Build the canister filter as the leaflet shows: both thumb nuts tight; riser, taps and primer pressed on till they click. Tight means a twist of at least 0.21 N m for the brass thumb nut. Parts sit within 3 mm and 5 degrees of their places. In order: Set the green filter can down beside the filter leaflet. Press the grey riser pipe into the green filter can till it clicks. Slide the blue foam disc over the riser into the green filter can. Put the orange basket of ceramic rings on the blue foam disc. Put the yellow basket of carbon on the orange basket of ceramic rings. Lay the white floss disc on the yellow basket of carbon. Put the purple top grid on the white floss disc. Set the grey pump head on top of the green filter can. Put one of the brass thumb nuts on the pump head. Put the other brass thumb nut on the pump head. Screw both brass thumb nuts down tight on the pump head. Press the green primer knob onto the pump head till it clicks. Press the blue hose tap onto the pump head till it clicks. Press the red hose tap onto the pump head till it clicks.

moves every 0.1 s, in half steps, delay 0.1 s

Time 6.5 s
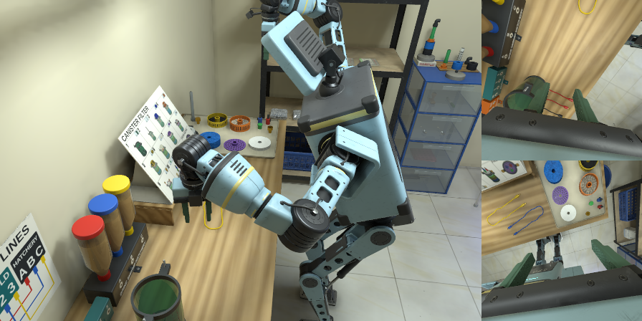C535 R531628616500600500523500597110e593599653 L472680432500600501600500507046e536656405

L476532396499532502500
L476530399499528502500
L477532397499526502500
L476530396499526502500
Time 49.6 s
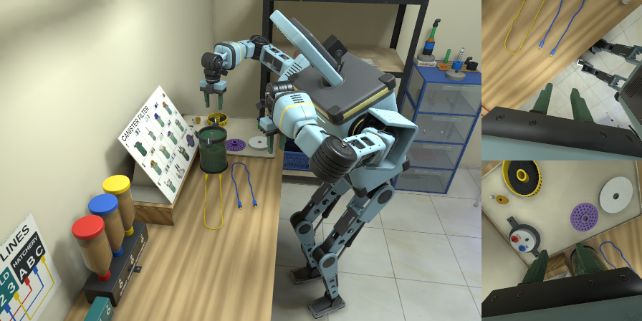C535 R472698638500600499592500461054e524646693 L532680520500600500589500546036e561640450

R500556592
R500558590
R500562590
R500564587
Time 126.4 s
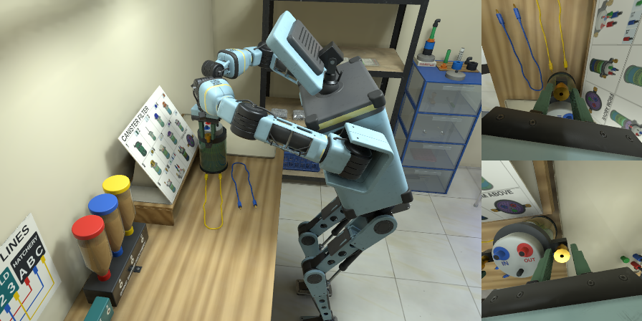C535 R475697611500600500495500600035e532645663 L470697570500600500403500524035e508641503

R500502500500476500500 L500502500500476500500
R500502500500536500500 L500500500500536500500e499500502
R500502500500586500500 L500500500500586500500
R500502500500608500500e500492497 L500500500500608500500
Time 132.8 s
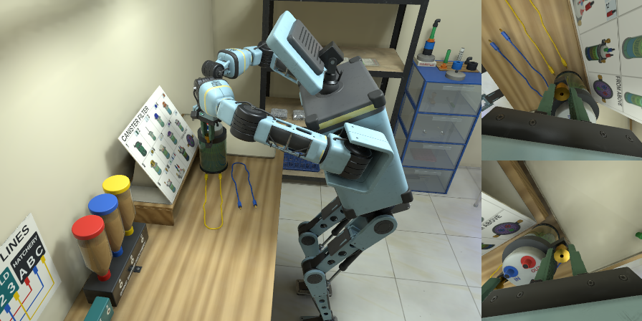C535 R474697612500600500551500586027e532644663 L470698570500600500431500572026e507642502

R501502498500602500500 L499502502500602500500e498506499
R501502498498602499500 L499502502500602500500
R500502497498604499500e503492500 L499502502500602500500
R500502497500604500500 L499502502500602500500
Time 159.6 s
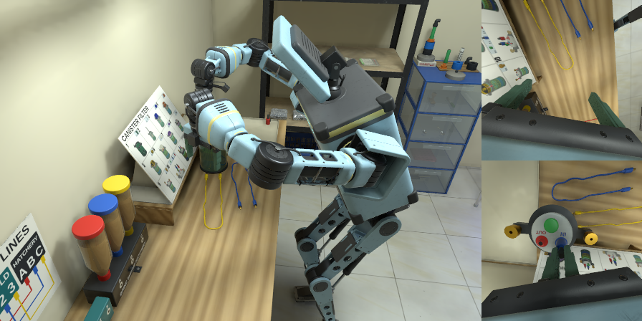C535 R467686585500600500520500402011e518635644 L471679501500600500578500437110e520640443

R500500500
hold
R500500500
R500482500e497498495
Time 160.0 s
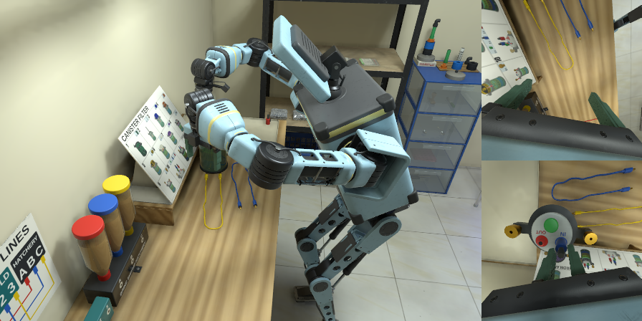C535 R467686585500600500520500402024e519635644 L471679501500600500578500437110e520640443

R500464500e499492494
R501462498
R500468500
R500480500
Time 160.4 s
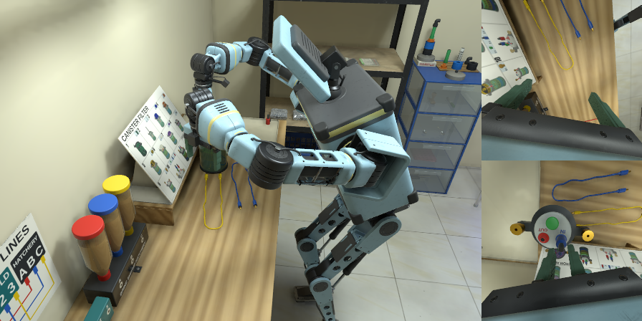C535 R467680585500600500520500402024e519633643 L471679501500600500578500437110e520640443

hold
hold
hold
R515496523501496498516
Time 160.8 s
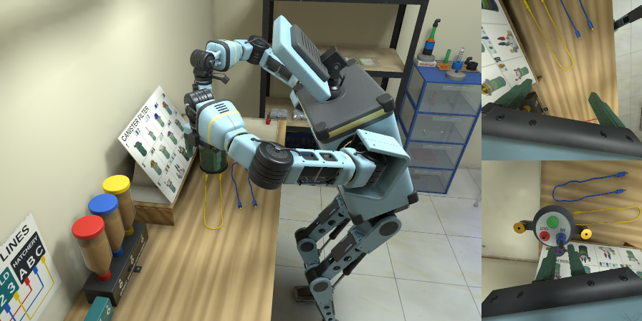C535 R467677585500600500520500402024e519632642 L471679501500600500578500437110e520640443

R534492548500492500500
R552494570500488500500e546516568
R562500583500484500500
R564510587500482500500
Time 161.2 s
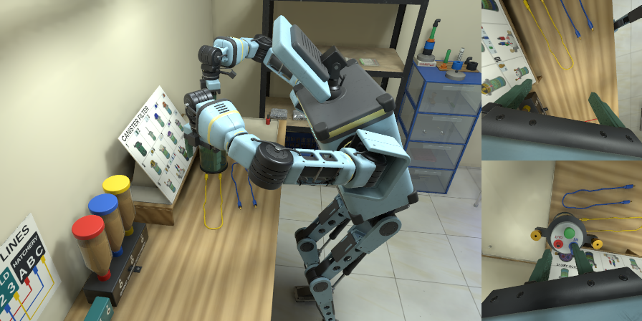C535 R476676597500600500527500404040e525634651 L471679501500600500578500437110e520640443

R564516587500480500500
R565524588501476498500
R564528587501474498500
R561534584501474498500
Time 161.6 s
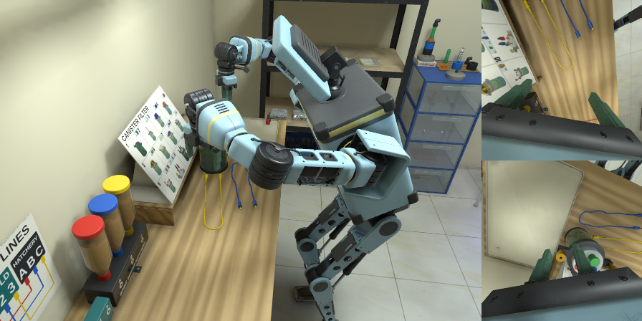C535 R490680616499600500543500410040e541641668 L471679501500600500578500437110e520640443

R560536582501472498500
R560542582501472498500
R560544582501472498500
R560546582500472500500
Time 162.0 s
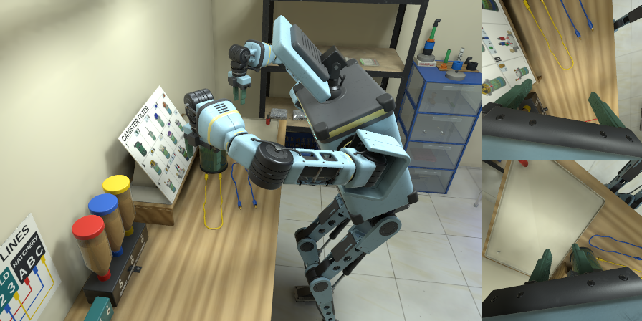C535 R503689634500600500561500421040e560653679 L471679501500600500578500437110e520640443

R558548578500472500500
R557552576501472498500e588560509
R555554575501472498500e590552500
R557554576501474498500
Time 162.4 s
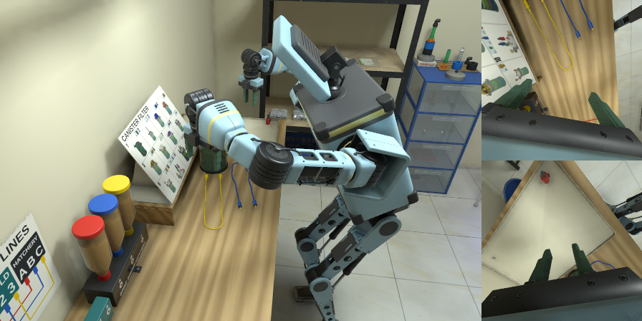C535 R516700651500600500577500436040e580668683 L471679501500600500578500437110e520640443

R557556576500476500500
R555560575501476498500e585528484
R554560574501478498500e579512481
R552558573500480500500e574518478
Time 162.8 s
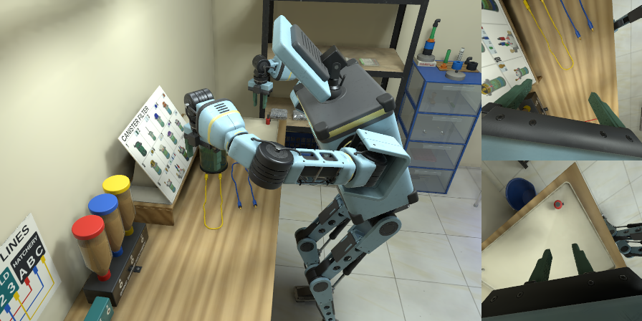C535 R528713668500600500587500451040e600678680 L471679501500600500578500437110e520640443

R549556567502484501500e563522476
R540546553503488500500e545510482
R530534537501492498500
R513516518500496500500
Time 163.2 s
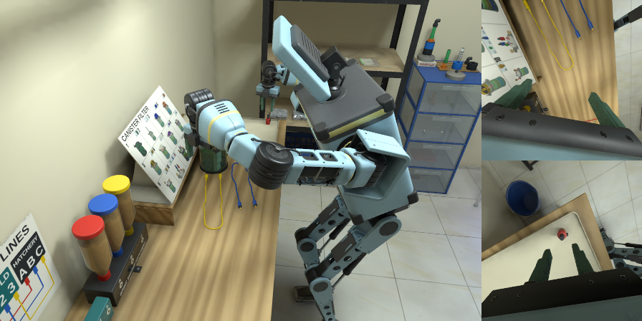C535 R538724681500600500592500461040e613681676 L471679501500600500578500437110e520640443

R503506505
hold
hold
hold
R499514502
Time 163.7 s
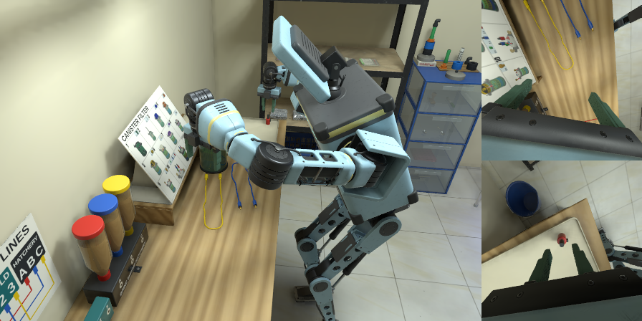C535 R539725683500600500592500462040e615682675 L471679501500600500578500437110e520640443

R499530502
R502536501
R502536501
R500532500
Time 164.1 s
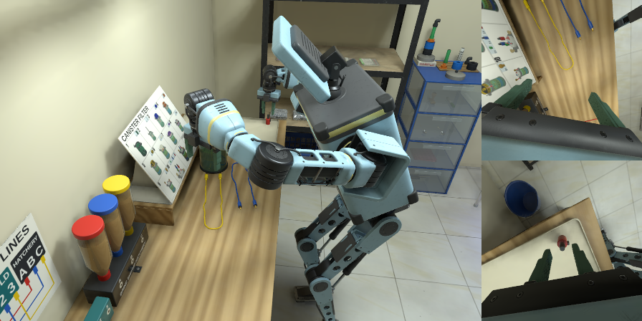C535 R539731683500600500592500462040e616682674 L471679501500600500578500437110e520640443

R501526498
R501514498
R500504500
hold
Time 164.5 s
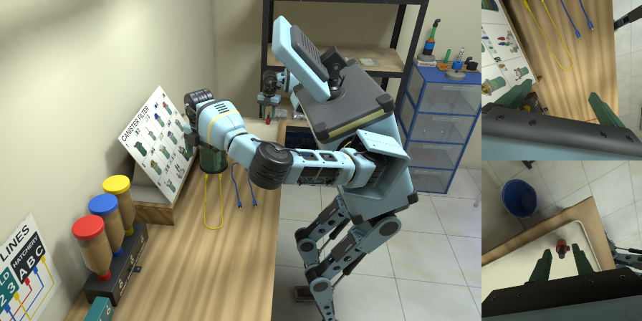C535 R539736683500600500592500462040e616683674 L471679501500600500578500437110e520640443

R500500500500500500460
hold
hold
hold
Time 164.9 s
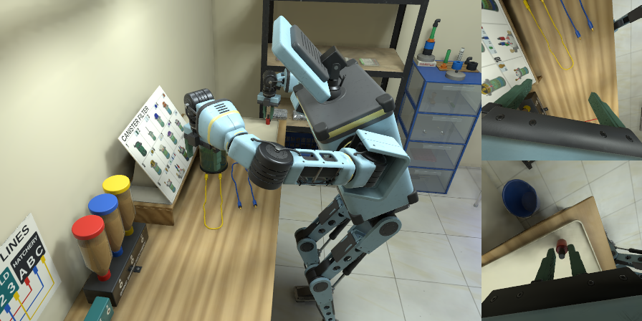C535 R539736683500600500592500462018e616683674 L471679501500600500578500437110e520640443

hold
hold
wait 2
R495474496
R490448490
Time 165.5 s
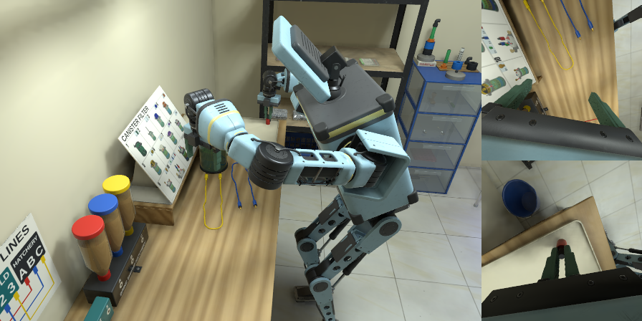C535 R539736683500600500592500462011e616683674 L471679501500600500578500437110e520640443

R480432474500502500500
R467422458500508500500
R457422448500522500500
R453426444498540499500
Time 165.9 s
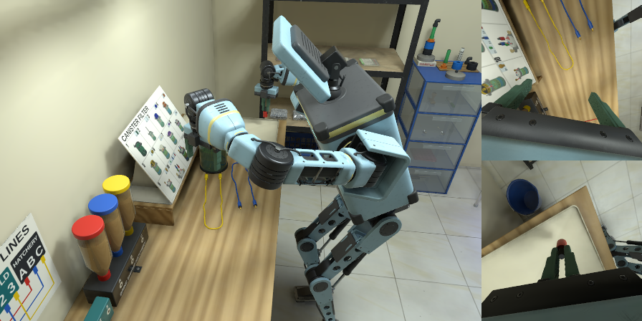C535 R534720676500600500590501457011e611681676 L471679501500600500578500437110e520640443

R451434440498554499500
R449436436500562500500
R447438435500568500500
R447442435499574502500
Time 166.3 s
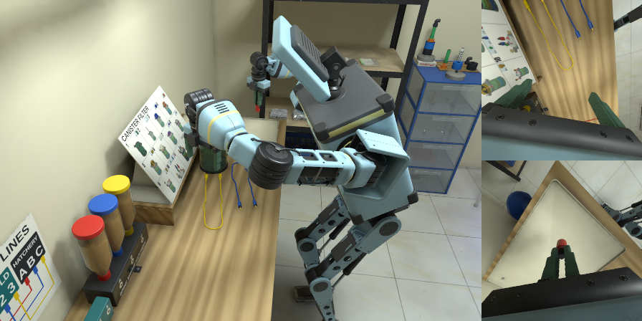C535 R523705663500600501565500424011e596676681 L471679501500600500578500437110e520640443

R446446433499578502500
R444448432498584499500
R443450431500586500500
R442452428499586502500
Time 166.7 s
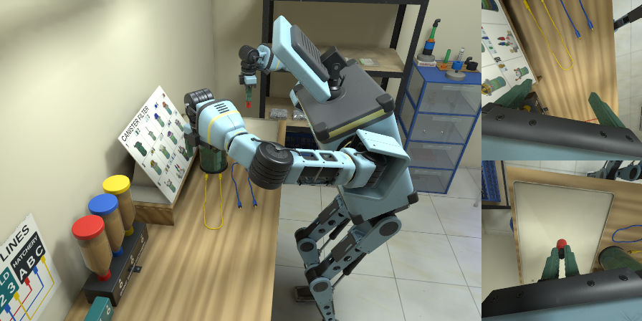C535 R511693648501600500511500401011e577666683 L471679501500600500578500437110e520640443

R441454427499588502500
R441460427500588500500
R441464427500584500500e415452465
R439466423499582502500
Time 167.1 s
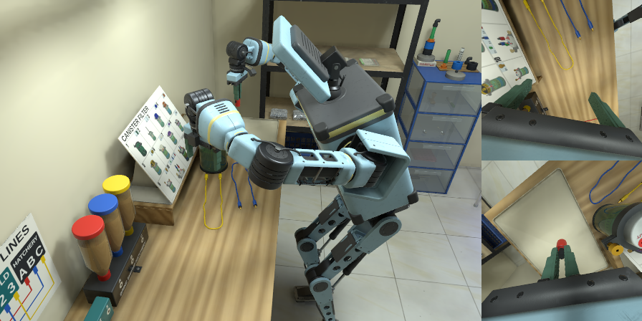C535 R498683632501600500448501415011e558653678 L471679501500600500578500437110e520640443

R439474423499578502500
R437476422500574500500
R437482422500568500500e427462441
R437490422499560502500
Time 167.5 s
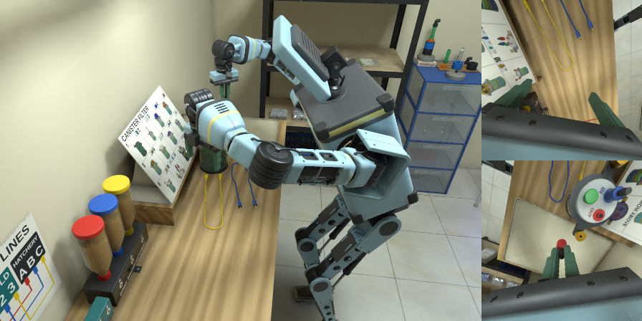C535 R484677614501600500410501457011e540642668 L471679501500600500578500437110e520640443

R437500422499548502500
R441506427500536500500
R454512442500520500500
R469512462e472500467
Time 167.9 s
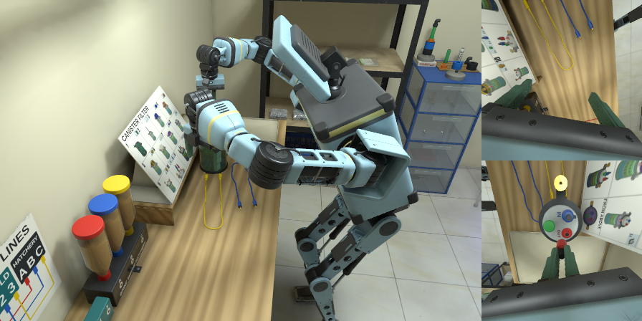C535 R471677598501600500401501489011e526636653 L471679501500600500578500437110e520640443

R485508483e487506487
Re495504496
R500500500
hold
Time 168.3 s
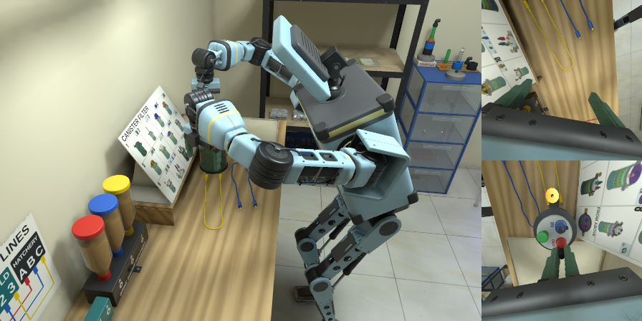C535 R468679594500600500401500490011e522636649 L471679501500600500578500437110e520640443

hold
R504512508
R506524515
R503526512
R499520504
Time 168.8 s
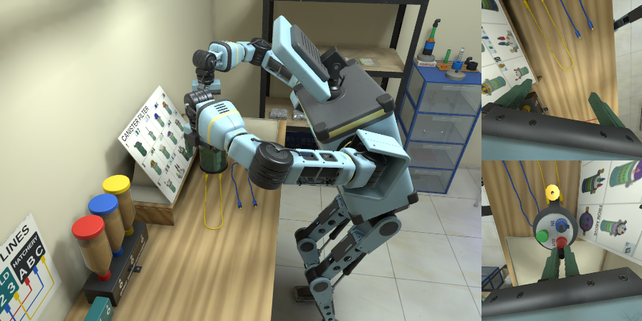C535 R469681596500600500401500490011e523637650 L471679501500600500578500437110e520640443

R500520500
R501518498
R501510498
R500506500
